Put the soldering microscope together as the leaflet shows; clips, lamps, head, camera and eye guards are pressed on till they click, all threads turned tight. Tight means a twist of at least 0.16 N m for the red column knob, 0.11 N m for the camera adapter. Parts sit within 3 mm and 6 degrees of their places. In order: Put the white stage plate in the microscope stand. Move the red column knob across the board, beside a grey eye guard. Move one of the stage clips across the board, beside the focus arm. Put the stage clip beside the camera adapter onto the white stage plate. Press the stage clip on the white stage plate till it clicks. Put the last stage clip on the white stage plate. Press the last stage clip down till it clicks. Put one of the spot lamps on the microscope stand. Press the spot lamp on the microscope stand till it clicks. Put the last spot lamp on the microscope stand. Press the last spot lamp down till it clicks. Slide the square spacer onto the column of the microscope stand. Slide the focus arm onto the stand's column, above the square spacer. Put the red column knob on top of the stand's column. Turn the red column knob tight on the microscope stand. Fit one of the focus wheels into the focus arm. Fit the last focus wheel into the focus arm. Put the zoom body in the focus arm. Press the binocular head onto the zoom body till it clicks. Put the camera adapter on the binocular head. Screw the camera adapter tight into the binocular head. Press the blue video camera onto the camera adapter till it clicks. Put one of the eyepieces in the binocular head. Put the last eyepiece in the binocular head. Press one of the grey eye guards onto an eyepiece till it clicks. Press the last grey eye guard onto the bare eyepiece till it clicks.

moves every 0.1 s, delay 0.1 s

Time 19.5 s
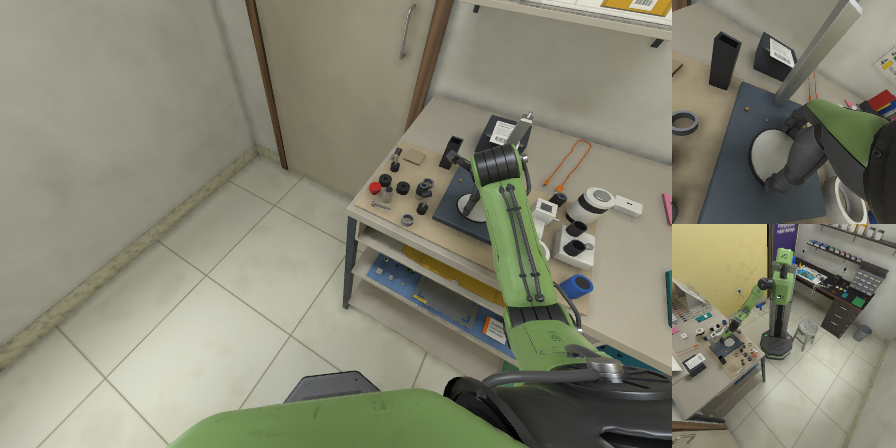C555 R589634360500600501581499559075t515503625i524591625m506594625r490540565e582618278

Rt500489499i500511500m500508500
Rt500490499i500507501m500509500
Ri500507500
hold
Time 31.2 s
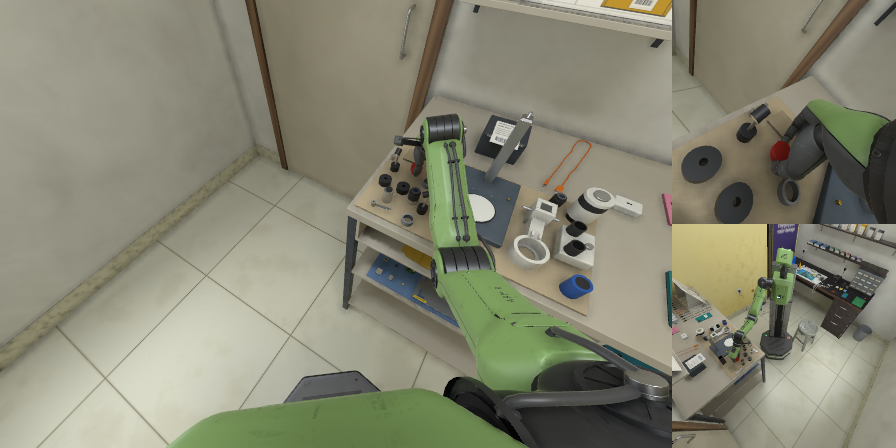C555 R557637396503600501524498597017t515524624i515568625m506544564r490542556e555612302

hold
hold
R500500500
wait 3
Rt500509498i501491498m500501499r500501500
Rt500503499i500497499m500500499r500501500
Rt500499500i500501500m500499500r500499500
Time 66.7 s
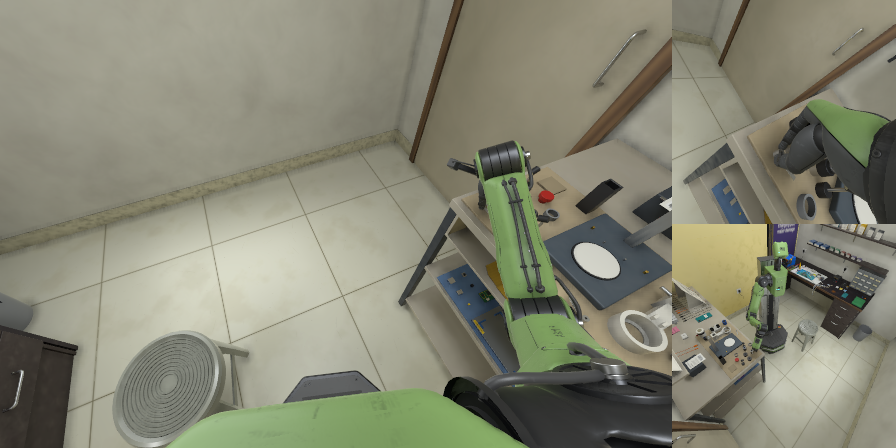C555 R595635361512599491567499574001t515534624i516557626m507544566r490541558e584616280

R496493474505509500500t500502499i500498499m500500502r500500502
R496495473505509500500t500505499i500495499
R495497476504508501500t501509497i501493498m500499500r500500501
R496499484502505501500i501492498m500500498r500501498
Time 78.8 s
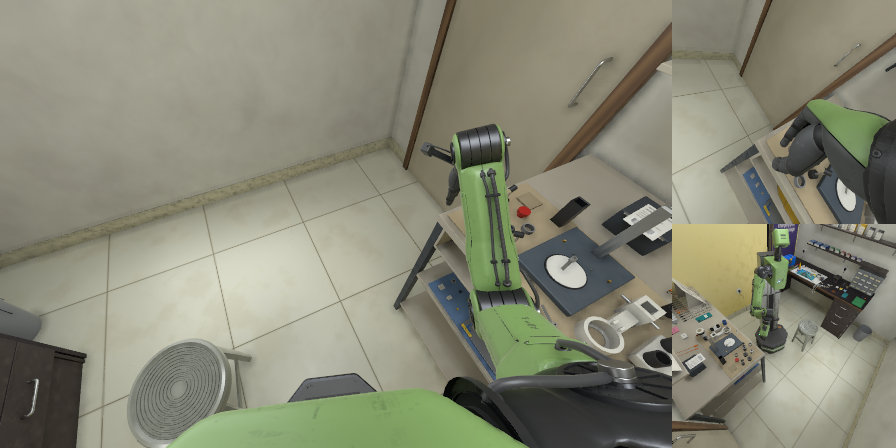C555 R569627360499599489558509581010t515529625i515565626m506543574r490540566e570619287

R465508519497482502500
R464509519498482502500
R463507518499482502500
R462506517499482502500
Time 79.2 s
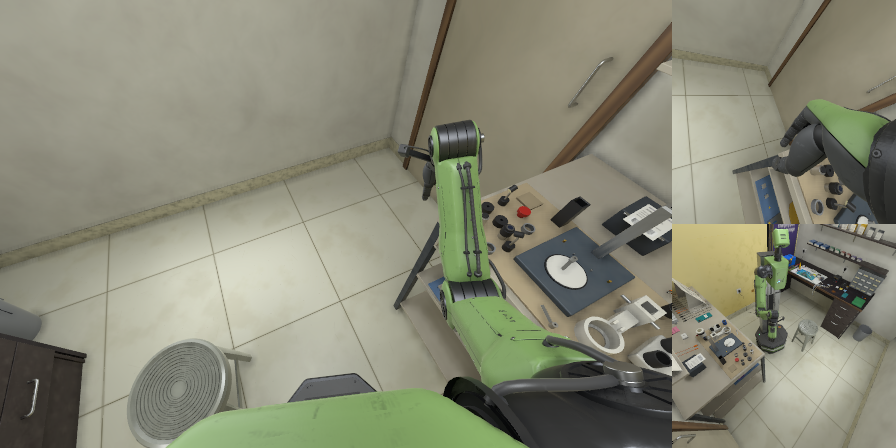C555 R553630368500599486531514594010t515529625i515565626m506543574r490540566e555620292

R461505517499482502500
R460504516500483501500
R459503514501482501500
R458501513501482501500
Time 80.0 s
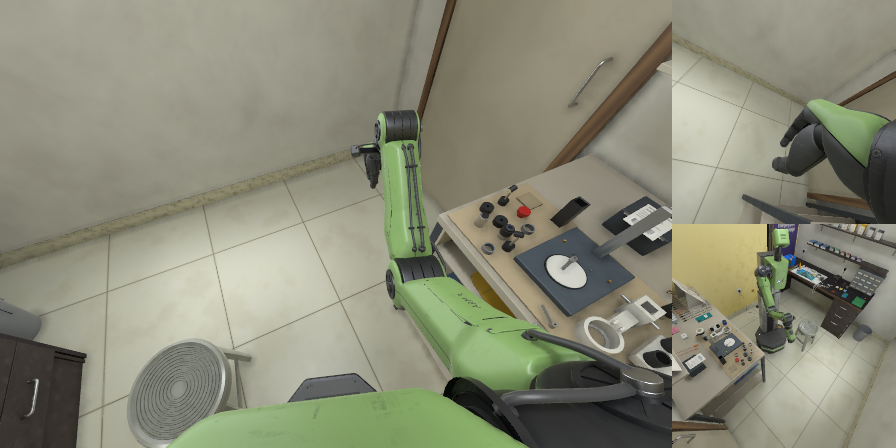C555 R518632380506599488477513596010t515529625i515565626m506543574r490540566e531614300

R455496507503483500500
R456495506504483500500
R459494505504485500500
R464495503504487500500
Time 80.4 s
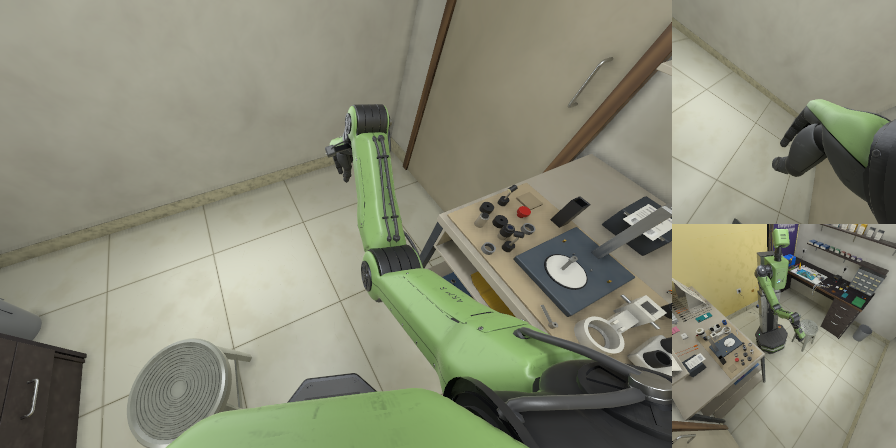C555 R502631383509599494456510589010t515529625i515565626m506543574r490540566e523610301

R471496501503489500500
R478496500502492500500
R488497500501495500500
R495499500501498500500
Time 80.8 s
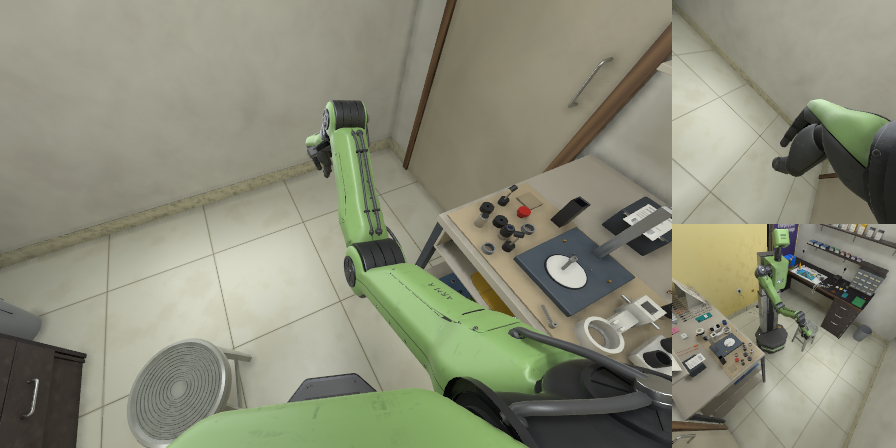C555 R489629385510600499442506581010t515529625i515565626m506543574r490540566e516607302

hold
hold
hold
B500500505
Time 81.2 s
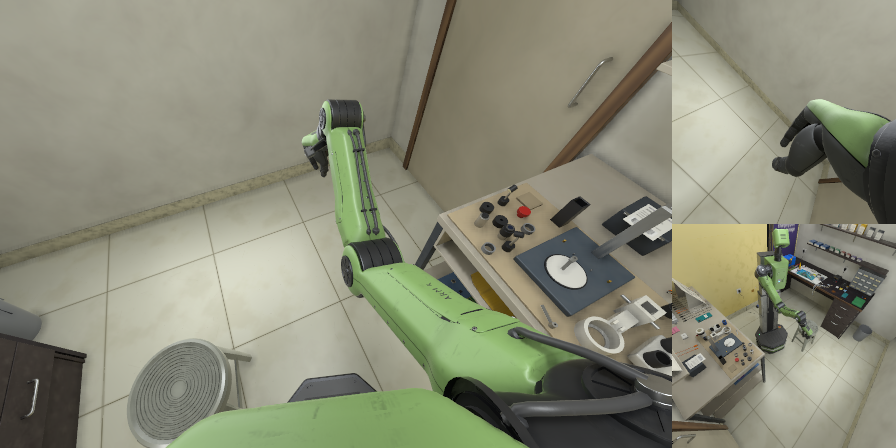C555 R488629385510600500440505580010t515529625i515565626m506543574r490540566e515607302

B500500515
B500500527
B500500538
R499500500 B500500547
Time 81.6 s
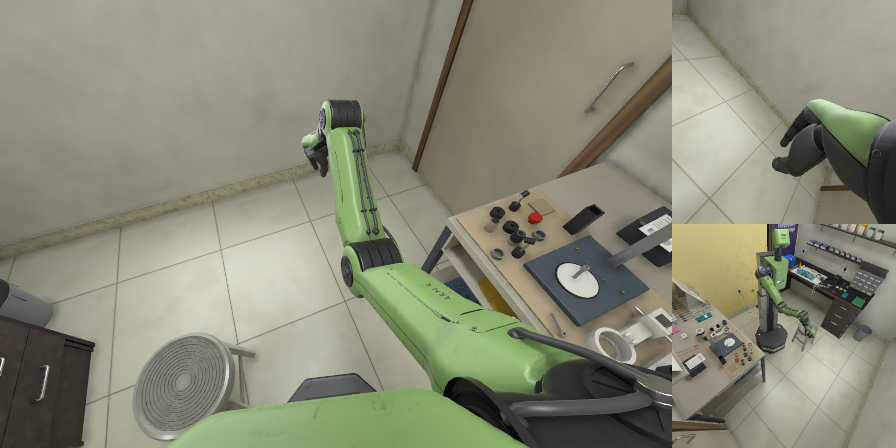C555 R488629385509600500440505580010t515529625i515565626m506543574r490540566e516607302

R499500500 B500500555
R499500500 B500500563
R499500500 B500500569
B500500574
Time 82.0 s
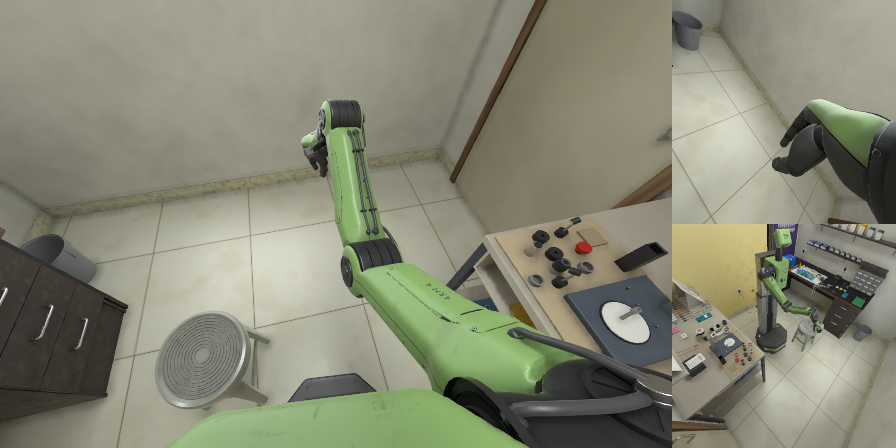C555 R487629385509600500440505580010t515529625i515565626m506543574r490540566e515607302

B500500577
B500500579
B500500579
B500500578
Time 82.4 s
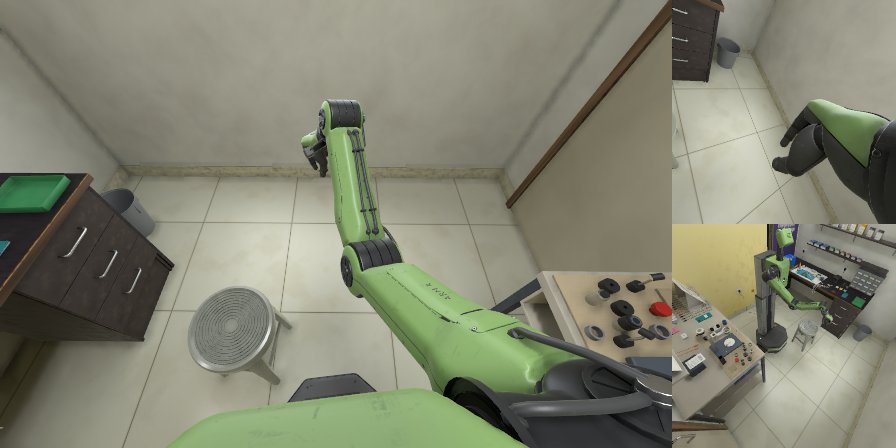C555 R487629385509600500440505580010t515529625i515565626m506543574r490540566e515607302

B500500575
B500500570
B500500564
B500500558
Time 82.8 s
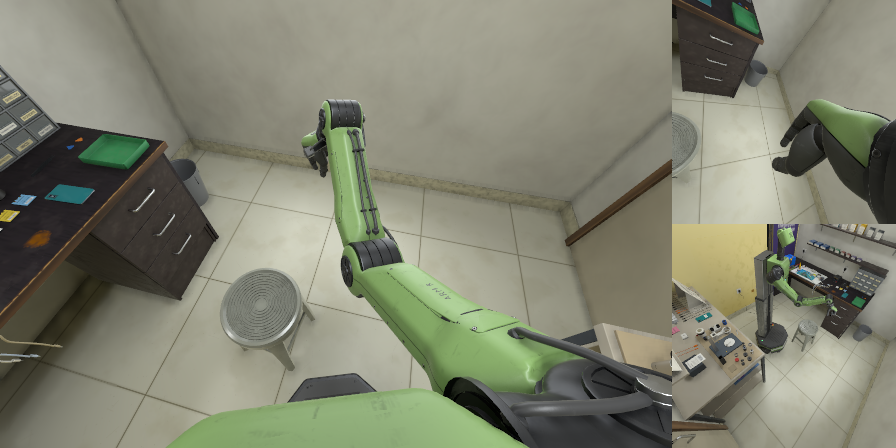C555 R488629385510600500440506580010t515529625i515565626m506543574r490540566e517607301

B500500549
B500500540
B500500530
R501500500 B500500519
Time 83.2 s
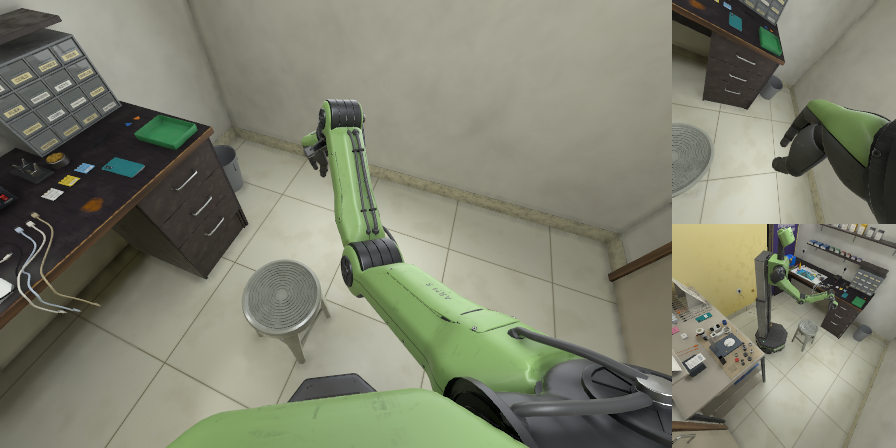C555 R488629385510600500440505580010t515529625i515565626m506543574r490540566e516607302

hold
R501500499 B495500501
B486500499
B475500500
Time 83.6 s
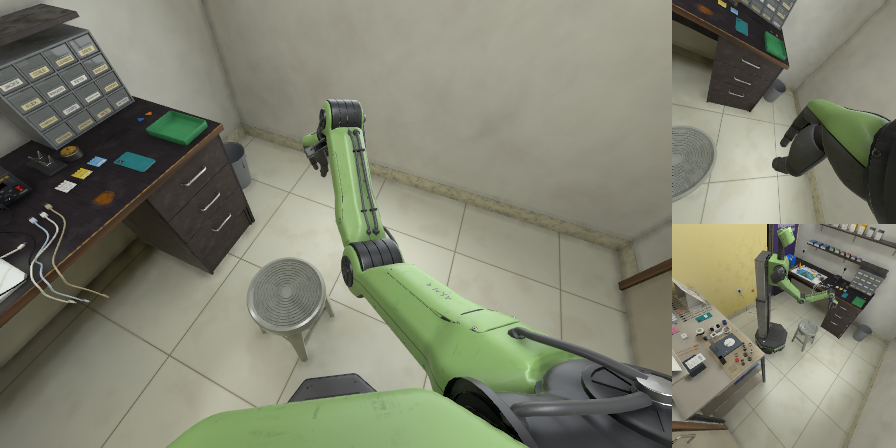C555 R488629384510600500440506580010t515529625i515565626m506543574r490540566e515607302

R500497497 B465500500
B456500500
B448500500
B441500500
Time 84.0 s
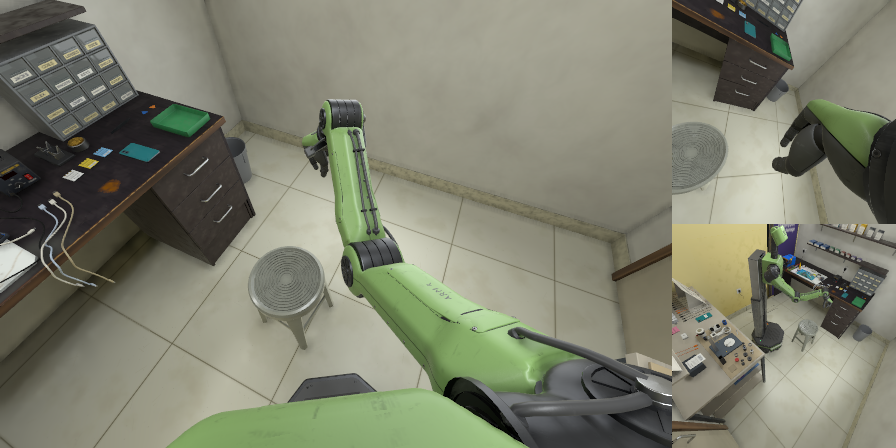C555 R488629385510600500440506580010t515529625i515565626m506543574r490540566e515607301

B437500500
B433500500
B432500500
B434500500
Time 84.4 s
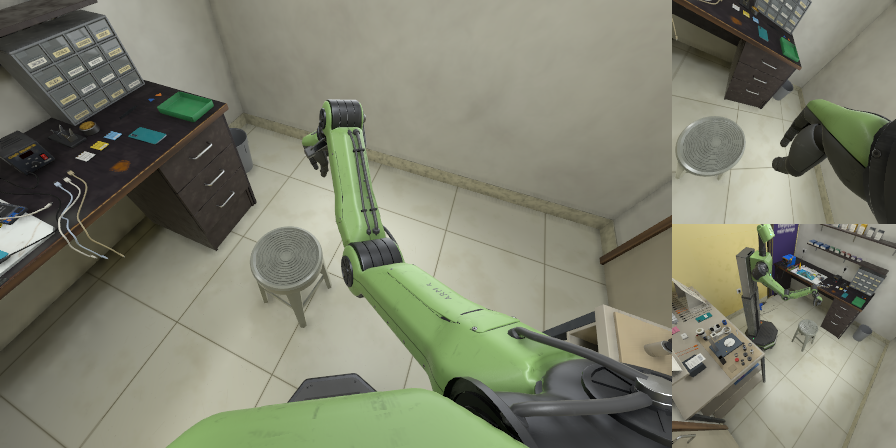C555 R488629385510600500440505580010t515529625i515565626m506543574r490540566e515607302

B437500500
R500501501 B441500501
B447500501
B455500500
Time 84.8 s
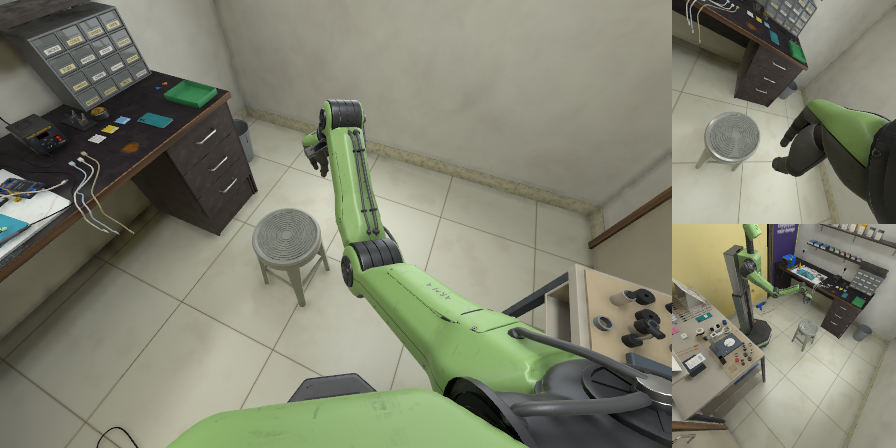C554 R488628385510600501440505580010t515529625i515565626m506543574r490540566e515607302

B464500500
B474500500
B484500500
B494500499
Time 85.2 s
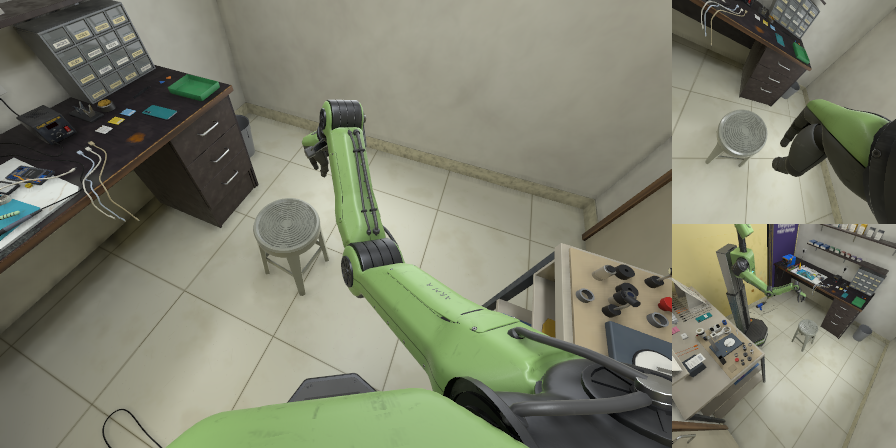C554 R488628385510600501440505580010t515529625i515565626m506543574r490540566e515607303

B500500495
B501500488
B500500479
B500500472
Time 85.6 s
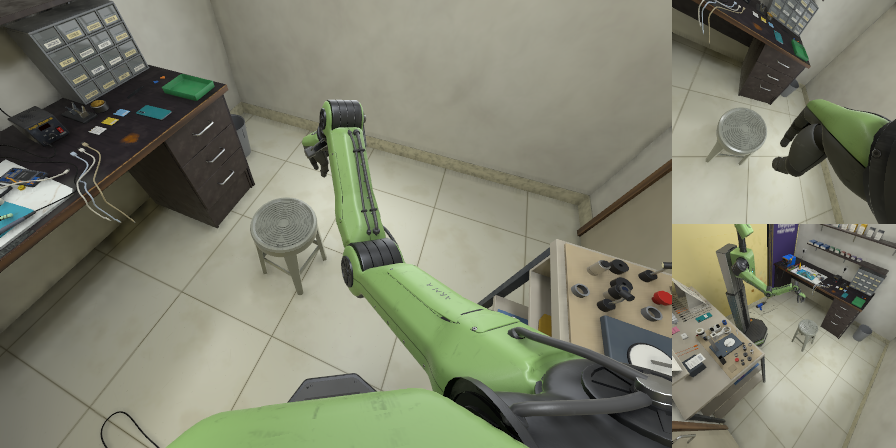C555 R488629385510600500440506580010t515529625i515565626m506543574r490540566e515607301

R501499498 B500500465
R501500500 B500500458
B500500451
B500500445
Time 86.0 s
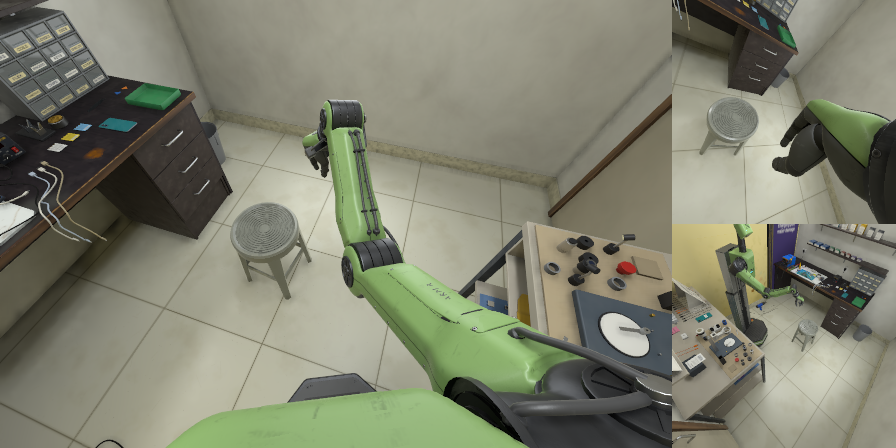C555 R488629385510600500440506580010t515529625i515565626m506543574r490540566e514607302

B500500439
R501499499 B500500434
B500500430
B500500426
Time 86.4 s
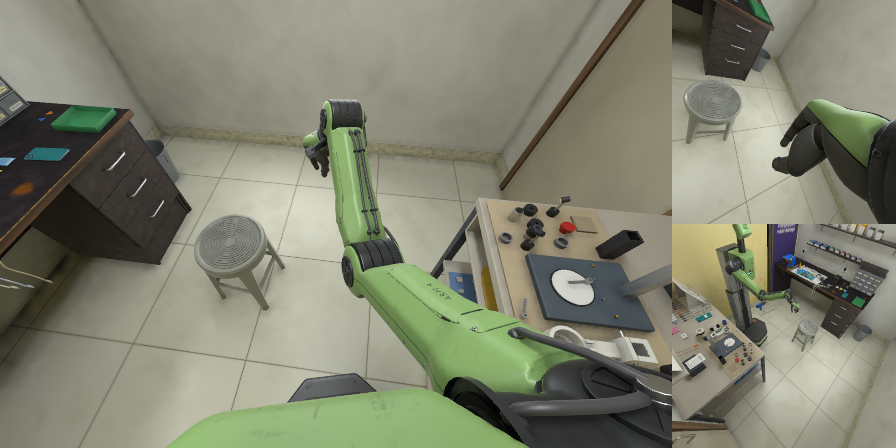C555 R488629385510600500440505580010t515529625i515565626m506543574r490540566e513607302

B500500422
R501500500500501500500 B500500420
B500500418
R500500500500500500500 B500500417
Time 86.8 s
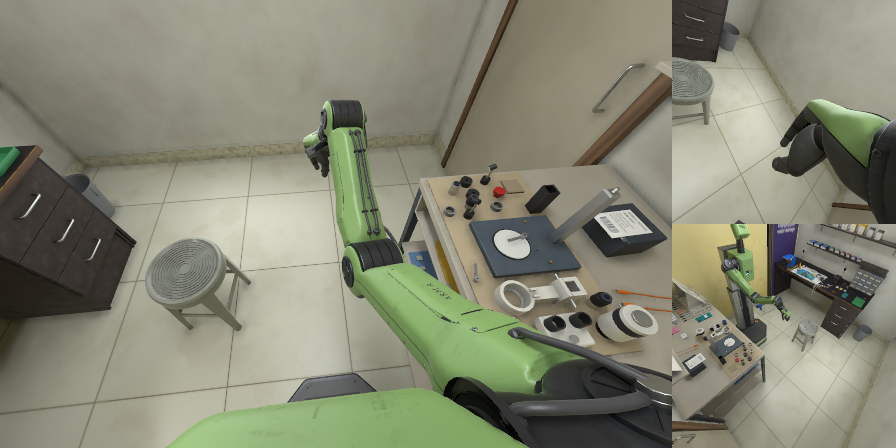C555 R489629385510600500441506580010t515529625i515565626m506543574r490540566e513607302

B500500416
B500500416
B500500418
B500500419
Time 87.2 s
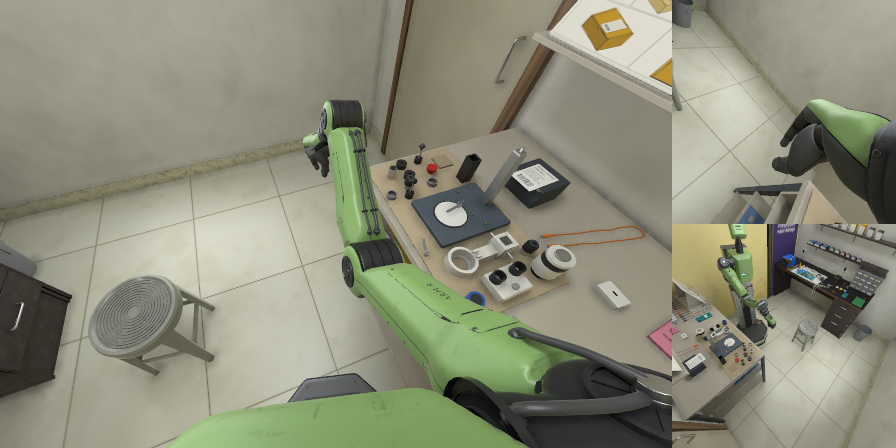C555 R488629385510600500441506580010t515529625i515565626m506543574r490540566e513607302

B500500421
B500500424
B500500429
B500500433
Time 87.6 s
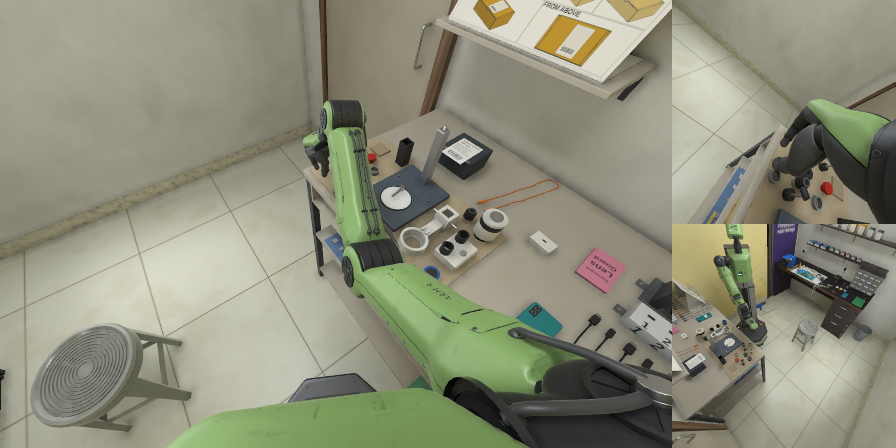C555 R488629385510600500441506580010t515529625i515565626m506543574r490540566e513607302

B500500438
B500500444
R500500500 B500500450
B500500456
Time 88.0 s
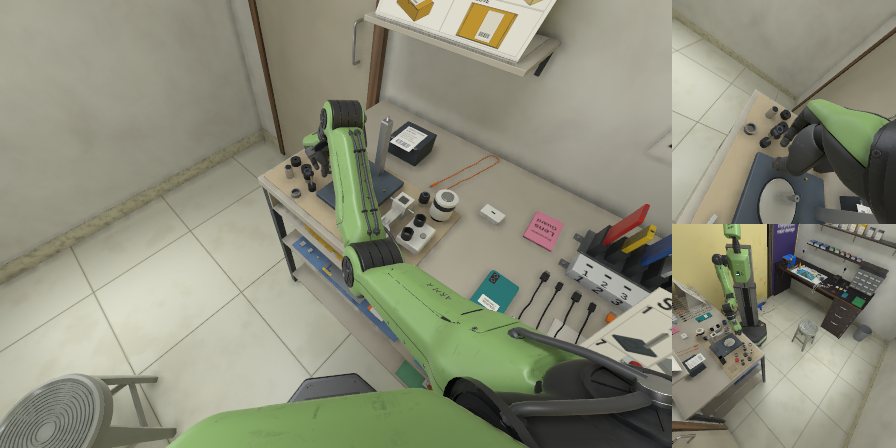C555 R488629385510600500441505580010t515529625i515565626m506543574r490540566e515607302

R499500500 B500500463
B500500470
B500500478
B500500485
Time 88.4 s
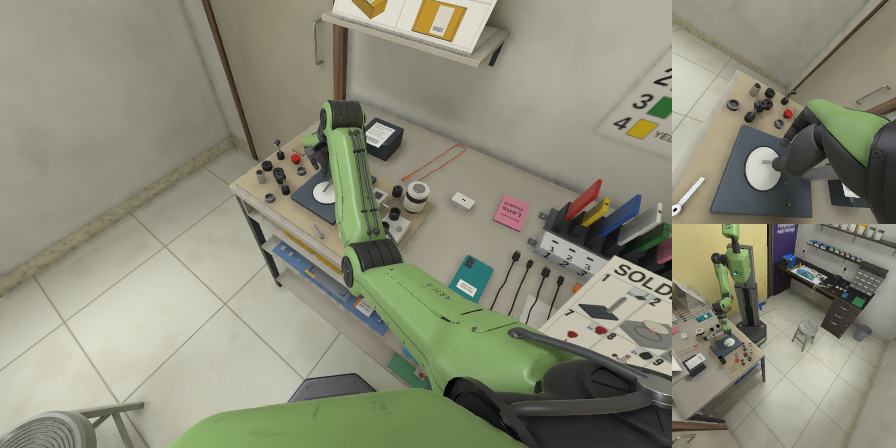C555 R488629385509600500441505580010t515529625i515565626m506543574r490540566e514607302

R499500500 B500500493
hold
hold
hold
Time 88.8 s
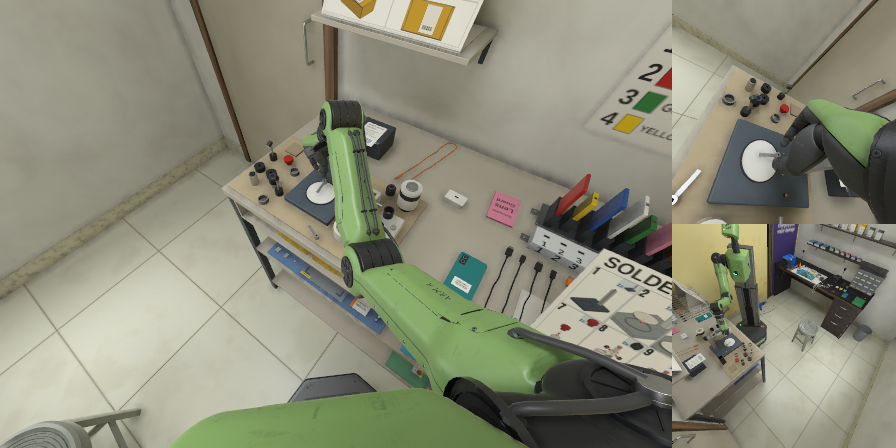C555 R488629385509600500440505580010t515529625i515565626m506543574r490540566e515607302

hold
R500501500500500500500
R500507500e500507500
R500515500e500516500
R500521500e500521500
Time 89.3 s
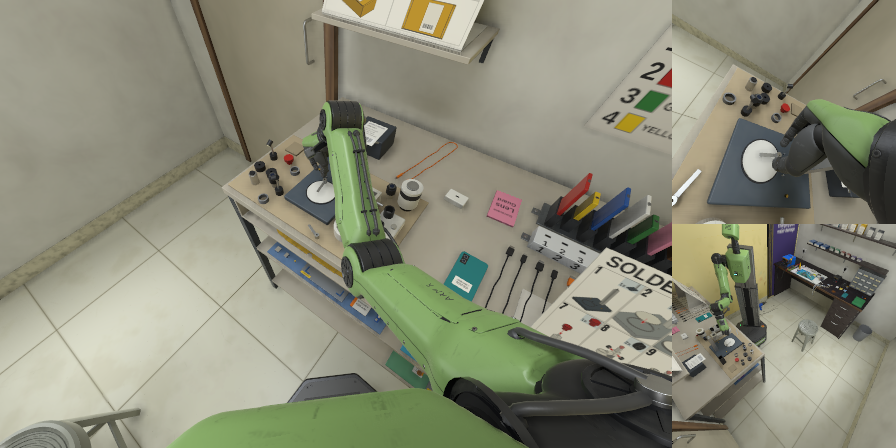C555 R488629385509600500440505580010t515529625i515565626m506543574r490540566e515606302

R500520500e500521500
R500515500e500516500
R500507500e500508500
hold
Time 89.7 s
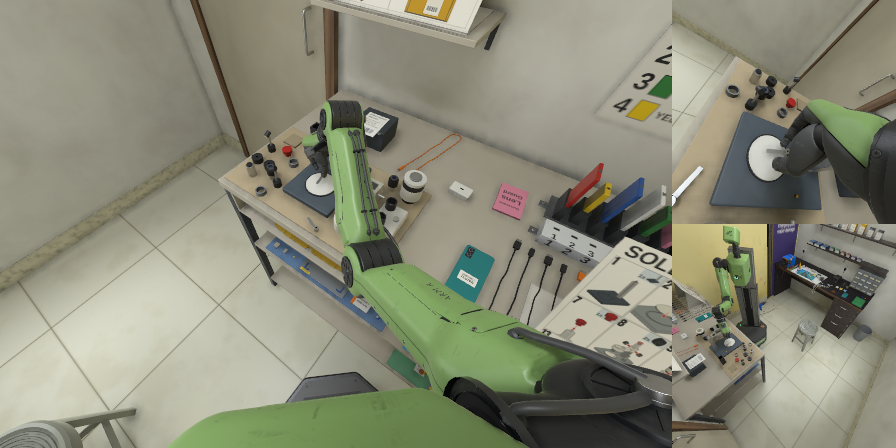C555 R488629385509600500440505580010t515529625i515565626m506543574r490540566e515607302

hold
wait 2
Rt500499500i500501500
Rt499491502i500511502m499501510
Rt499477502i501524502m498508529
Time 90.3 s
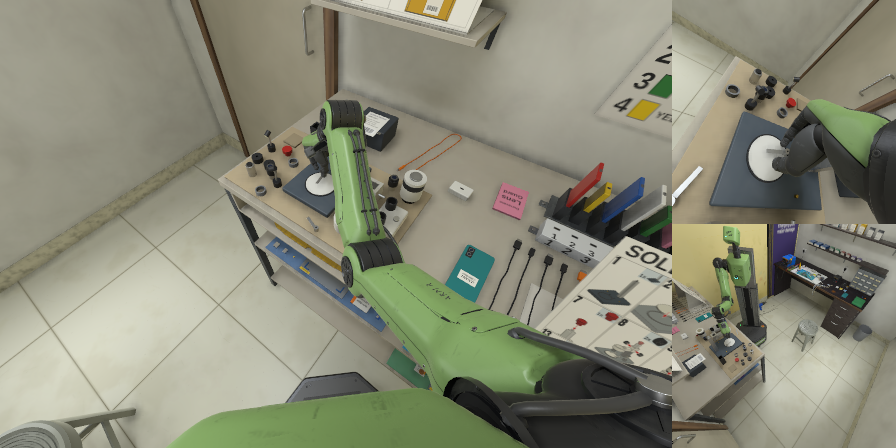C555 R488629385509600500440505580010t515529625i515565626m506543574r490540566e515607302

Rt500466499i504531499m498534546
Rt501467497i507529497m498554540
Ri506519496m500553521
Ri505509498m503531504
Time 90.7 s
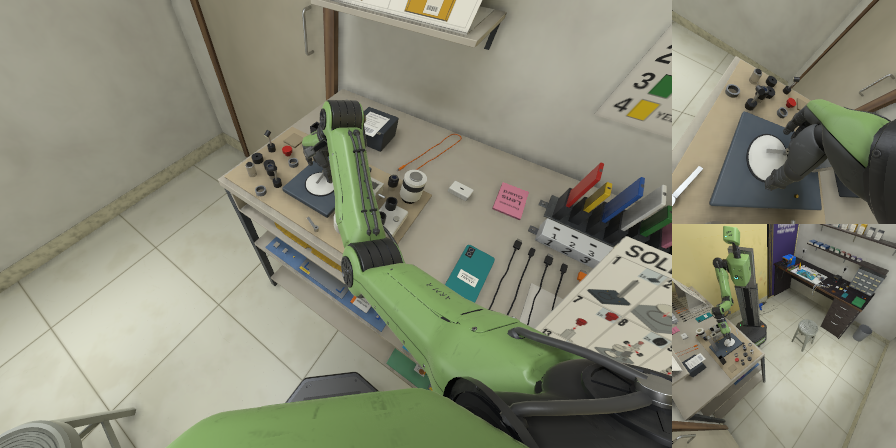C555 R488629385509600500440505580084t515493625i520600626m504583624r490540566e515607302

Rt500497499m503515499
Rm502506500
hold
hold
